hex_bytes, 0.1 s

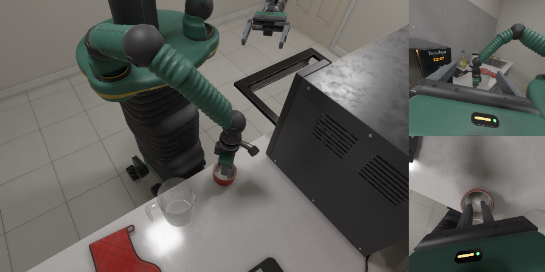R 93 815 471, 0 100 0, -25 0 -97, 23. L 199 474 749, -32 7 -94, -93 13 33, 110. Camera 871, 2 80 61, 100 -2 0

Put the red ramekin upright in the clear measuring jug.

8017FE806800800800CA1800800800800800800000
